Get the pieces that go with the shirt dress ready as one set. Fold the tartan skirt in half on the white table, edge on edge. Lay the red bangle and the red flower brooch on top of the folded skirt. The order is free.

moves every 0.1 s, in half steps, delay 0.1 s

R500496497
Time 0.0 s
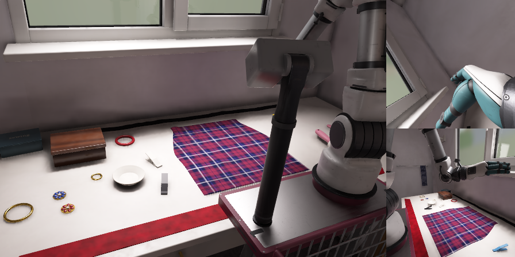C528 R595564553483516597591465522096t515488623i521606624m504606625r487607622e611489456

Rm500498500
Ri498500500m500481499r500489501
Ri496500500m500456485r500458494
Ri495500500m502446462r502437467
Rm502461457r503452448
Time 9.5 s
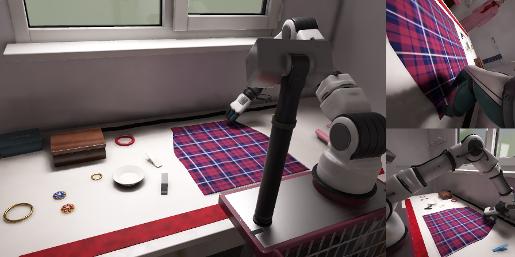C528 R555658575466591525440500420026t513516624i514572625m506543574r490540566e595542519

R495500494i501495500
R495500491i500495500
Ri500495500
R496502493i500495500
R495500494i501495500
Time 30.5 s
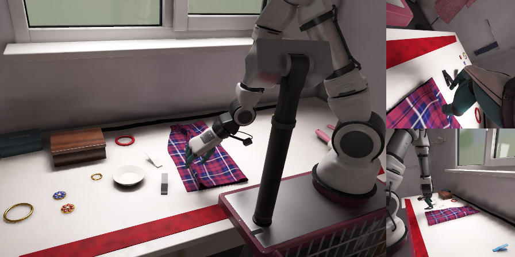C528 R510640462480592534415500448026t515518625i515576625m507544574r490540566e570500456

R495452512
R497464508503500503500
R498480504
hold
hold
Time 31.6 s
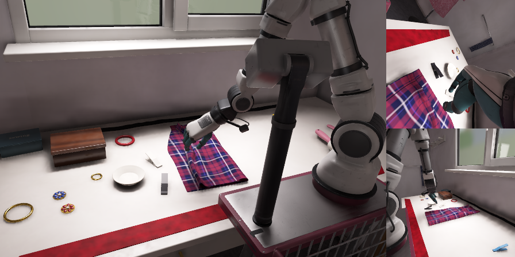C528 R507634476481590539410500456014t515526625i515567626m507544574r490540566e574498457

R484524595504518502500t500502500i500499500e465530539
R484530595501512501500
R485532591
R487530579
R488526565
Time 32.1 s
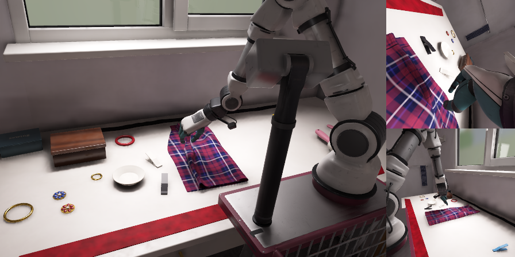C528 R503642500484589542407500463012t515528625i516566626m507544574r490540566e568507471

R492520548
R495514534
R498506515
R498500504
hold
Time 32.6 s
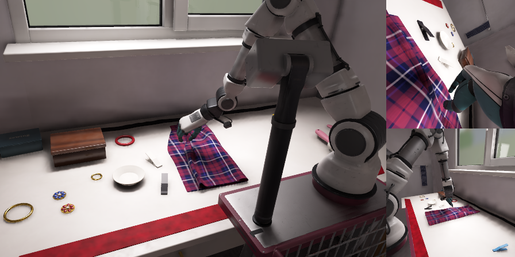C528 R502646507483589542407500463012t515528625i516566626m507544574r490540566e567512478

hold
R502504493
R503512489503500500500
R504518486
R504522486
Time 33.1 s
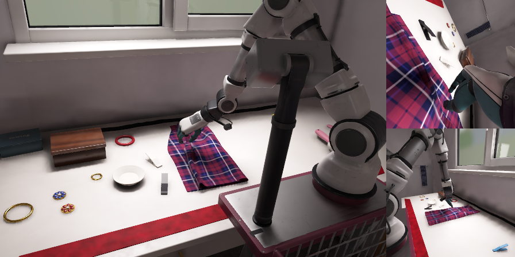C528 R502649506483589543407500463012t515528625i516566626m507544574r490540566e565513477

R503526489
R503526492
R502522496
R500518497
R500514497
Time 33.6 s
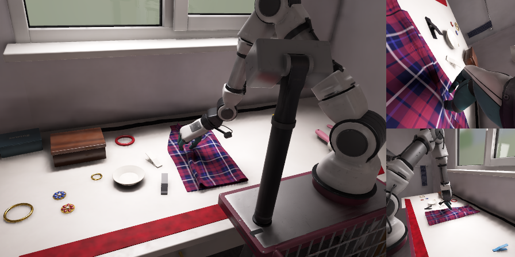C528 R502655505483589543407500463012t515528625i516566626m507544574r490540566e560517478

R500510497
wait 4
Rt501501500
hold
Rt501505500i500494500
Rt501506500
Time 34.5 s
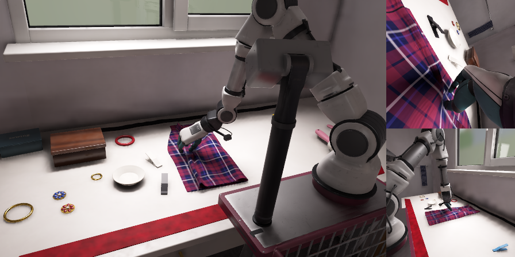C528 R502657504483589543407500463010t514529625i515564626m507544574r490540566e559518479

R500500500499500501500i500494500
Rt501506500i501494500
Rt501506500i501494500
Rt501506500i501493500
Rt502508499i501494499
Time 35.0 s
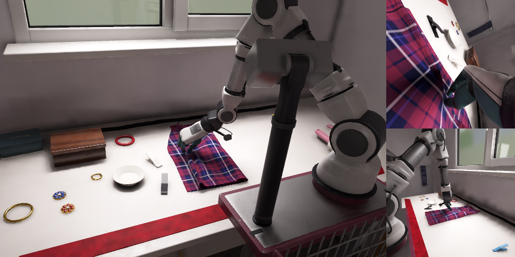C528 R503657505483589542407500463000t513535625i517554626m507544574r490540566e559518479

Rt502508499i501494498
Rt502509499i501495498
Rt501508499i500497499
Rt502508499i500499500
Rt502508499i500498500
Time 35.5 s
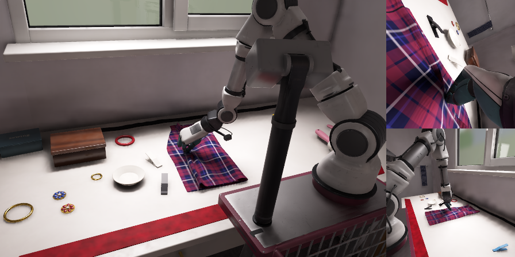C528 R503657505483589542407500463000t513540626i517551625m507544574r490540566e559518479

hold
Ri500499500
Rt503512497i501492498
R499498499t503517494i502487495m500500497r500500497
R496492498t504520493i503484493
R492484497499502499500m500500497r500500497
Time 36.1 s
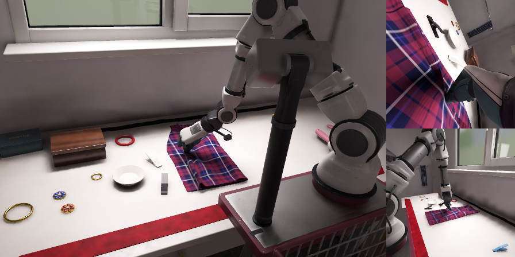C528 R502657505483589542407500463000t512542625i517551625m507544572r490540564e559518479

R485480498m500500497r500500497
R476480497500500500500m500500497r500500497
R468486497m500500497r500500497
R463492495m500500497r500501497
R466498495t504501499i500501500m500500497
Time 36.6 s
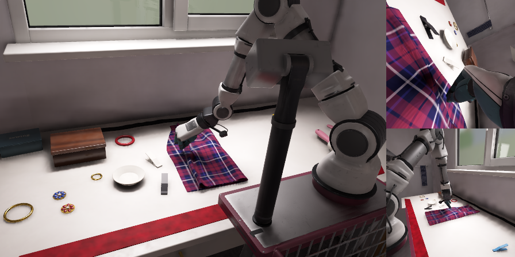C528 R495653504484589542407500464000t511542625i517550625m507544567r490540559e559517477

R470498497m500500501r500501502
R476498497t504510496i501491497m500500504r500500504
R482498498t503507498i501494499m500500502r500500501
Rt502506498
Rt502504499i501497499r500501500
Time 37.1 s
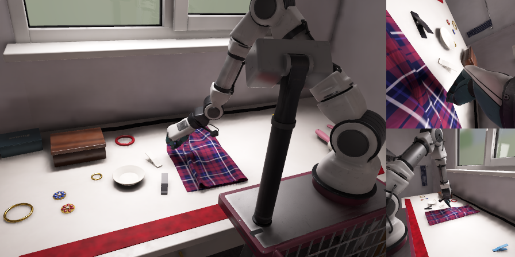C528 R490653504484589542407500464000t513541625i517550625m507544568r490541560e557519477

Rt502502499i500501500m500500502r500500502
Rt502502499m500500504r500499504
R500498497r500499504
Ri500502501m499500503
Rr500500502
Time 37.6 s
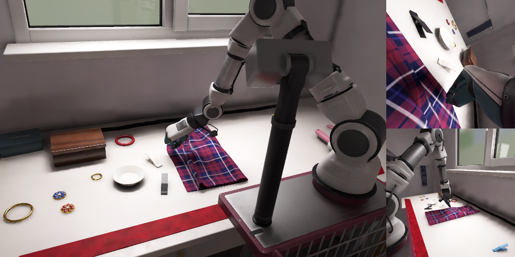C528 R490654504484589542407500464000t513539625i518550625m506544573r490540565e556519477

Rm500500502
Rt502507498i500498499m501500500r500500499
Ri500497499m500500498r500500498
Rt502504499i500499500m500500497r500500498
Rt502503499i500502500m500500499
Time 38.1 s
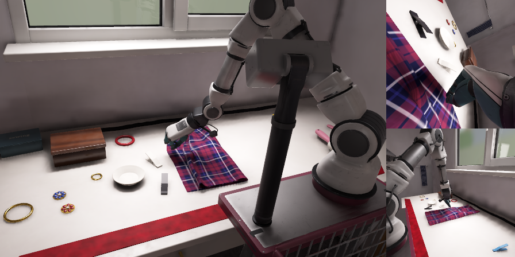C528 R490654504484589542407500464000t513540625i517550625m506544572r490540564e557519477

Rt501505498i500498499r500500501
R500494500t501506498r500501500
R503482506500498500500t501500499i500501500m500500501r500500501
R504470510499494499500t501492500i499509501m500500502r500500501
R506458516499492499500t501487500i498513500m500500502r500499502
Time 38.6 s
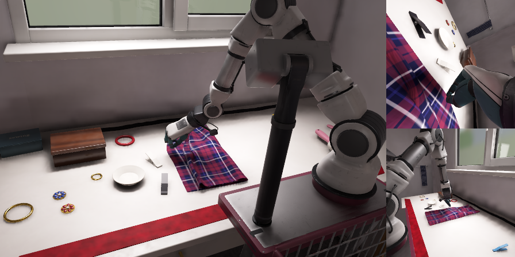C528 R490650505483590541408500461000t514537624i517557626m506544573r490540565e560517478

R509454525497490500500
R513458542497490500500r500500501
R518466559496488498500t501498500
R522480572496488498500t501500500e581522583
R524490583497490500500
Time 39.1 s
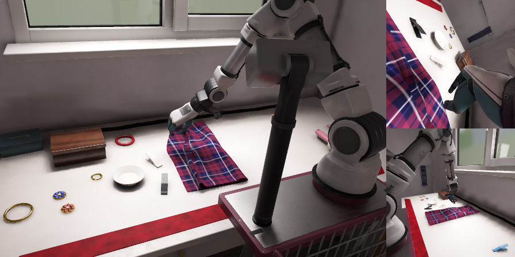C528 R494642517481591537411500454011t515528624i515565626m507544574r490540566e578516492

R521496580497490500500
R522500578499490499500
R520516560499492499500
R513530542499494499500
R509538522
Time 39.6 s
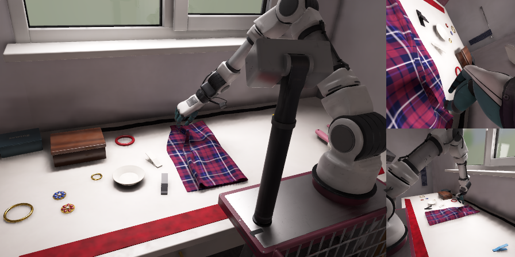C528 R499646536479592534415500447011t515528624i515565626m507544574r490540566e581523501

R503536506
R501530499
R499520496
Rt500501501
hold
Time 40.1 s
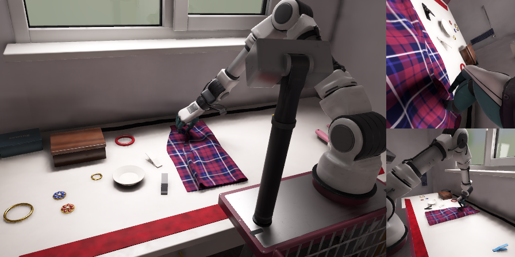C528 R499653536479592534415500447011t515529624i515565626m507544574r490540566e581528506

Rt500501500
Ri500499500
Rt500506500i500495500
Rt500505500i500495500
Rt500505500i500494500
Rt500505500i501494500
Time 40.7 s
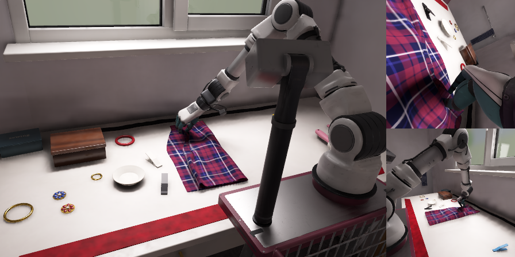C528 R499652536479592534415500447003t515534624i515560626m507544574r490540566e581528506

Ri501494500
Rt500505500i501494500
Rt500505500i501494499
Rt500505500i501493499
Rt500508499i501493498
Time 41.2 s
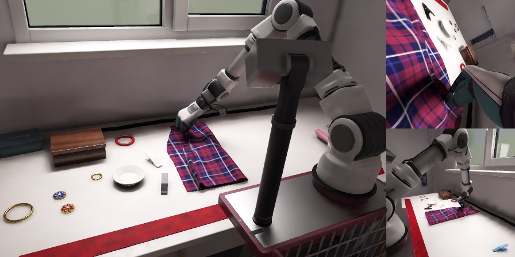C528 R499652536479592534415500447000t515539625i516554626m507544574r490540566e581528506

hold
Rt500508498
Rt501513495i502487495m500500498r500500498
Rt502518493i503481493m500500497r500500497
Rm500500497r500500497
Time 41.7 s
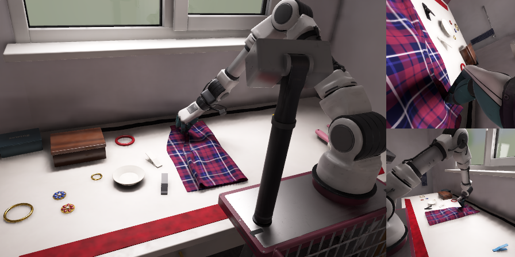C528 R499652536479592534415500447000t515538626i517553626m507544572r490540564e581528506

Rm500500497r500500497
Rm500500497r500500497
Rm500500497r500500497
Rm500500497r500500497
Rm500500497r500501497
R499498499m500500497
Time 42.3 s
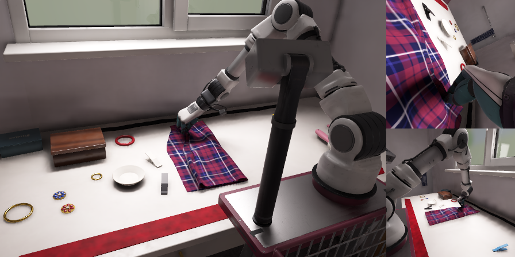C528 R499652536479592534415500447000t516538626i518552626m507544567r490540559e581528506

R496498501501500499500m500500497r500501498
R491496502503502494500m500501498r500501498
R486494505505502493500m500501498
R481494503506504492500r500501499
R480498507506504489500
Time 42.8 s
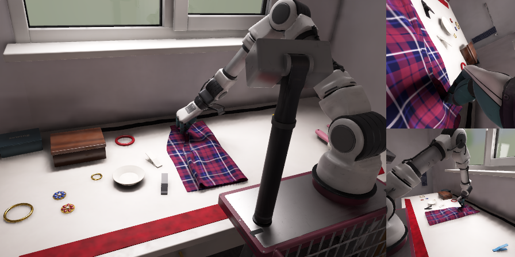C528 R497652537482592536415504448000t516538626i518552626m507545563r490542556e576528503

R477498507508504488500
R474500507509504486500
R474500507509506486500
R475502509508506488500
R478504509508504488500
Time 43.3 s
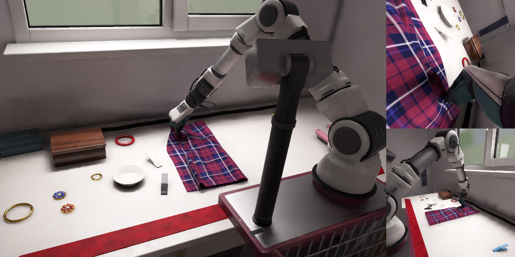C528 R491653540494590543414517452000t516538626i518552626m507545562r490543556e563528493

R480506507506504489500
R481504506506502489500
R487502504505502493500
R491500502504502496500
R497500503
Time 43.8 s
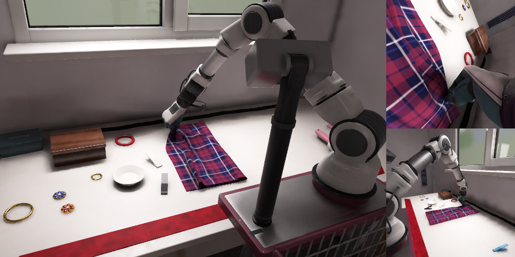C528 R487654542503588547414526456000t516538626i518552626m507545562r490543556e553530486

hold
hold
hold
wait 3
R500496497t500515494i500487495m500500501r500500501
Rt499501498i498501499m500499505r500499505
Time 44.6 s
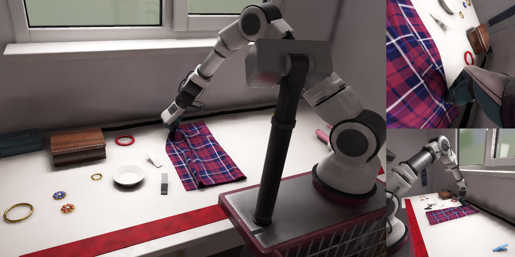C528 R487654542504588548414527456000t516538626i517552626m507545563r490543556e552530486

Rt500488499i498517501m500499510r500498508
R501494499t500485499i498521500r500500507
R503482497t500485499i499519498m500500506r500499505
R503470494t500492500i500508499r500499503
R502458485
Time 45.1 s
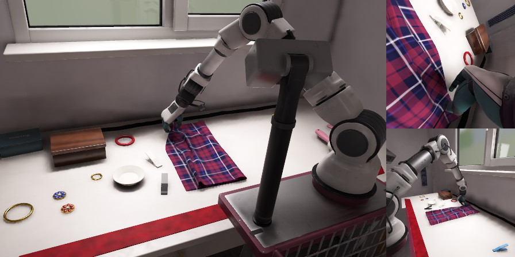C528 R487652542504588548414527456021t515521624i515572625m507544574r490540565e552528484

R506454473
R508462449497502506500t500501500
R512476433495504512500e560460516
R512490427496504514500
R511496428496504514500
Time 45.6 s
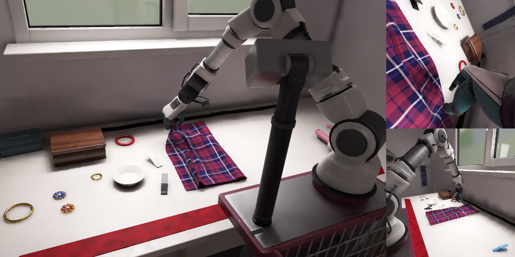C528 R489644527498589546412520458021t515521624i515573626m507544574r490540566e563519484

R512506433495502510500
R513502448495502507500
R506494456497502508500
R502490458498502510500
R502494455498502510500
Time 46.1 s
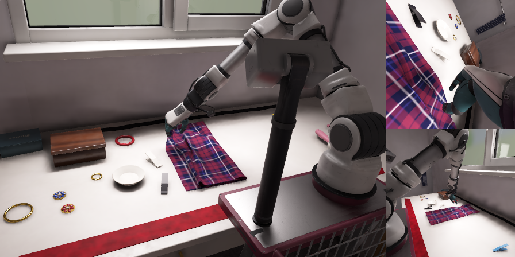C528 R491645516493590544410513459021t515522624i515573626m507544574r490540566e587528508

R504498448497502508500
R505498449497502508500
R505498455497502508500
R503498468
R501498483500500503500
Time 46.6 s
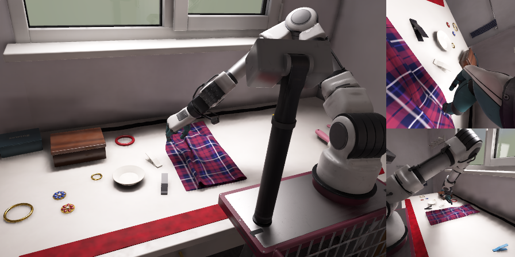C528 R492645505488590542408506461021t515522624i515572626m507544574r490540566e595538517

hold
R501498499
hold
R500500497
R500510497
R500518497
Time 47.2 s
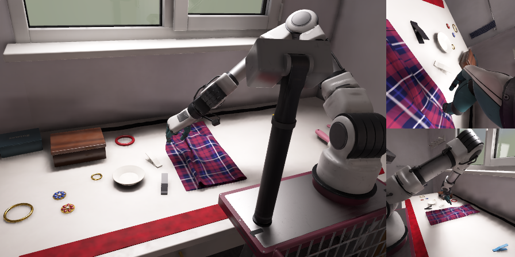C528 R492646504487590542408505461021t515522624i515573626m507544574r490540566e596539518

R499526499
R499528499500498500500
R500530497
R500526497
R500522497
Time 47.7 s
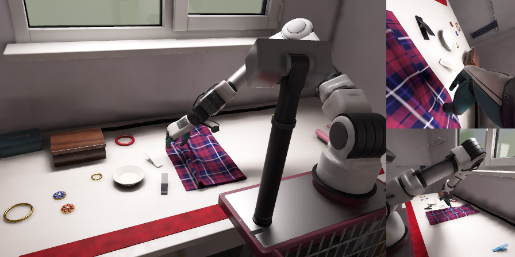C528 R492654504487590542408505460021t515522624i515573626m507544574r490540566e595548522

R499518499
R499514499
R499508499
hold
hold
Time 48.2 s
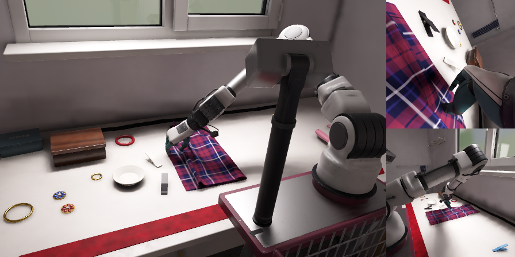C528 R492657504487590542408505460021t515521624i515573626m507544574r490540566e594552524

hold
R500498497
R500500497
hold
R501500499
hold
R499500499t500499500
R499500499t500499500
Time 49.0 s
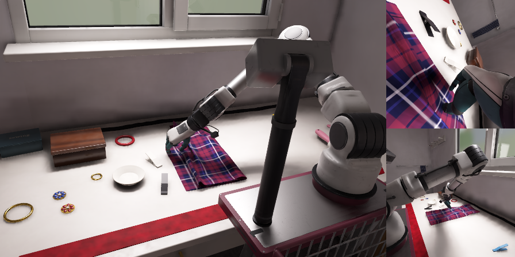C528 R492657504487590542408505460021t515521624i515573626m507544574r490540566e595552524

Ri499500500
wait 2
Rt500505500i500494500
R497500497
R494500497501502499500i501493500
R493500495t501505500i501493500
R494500497501500499500t501505500i501493500
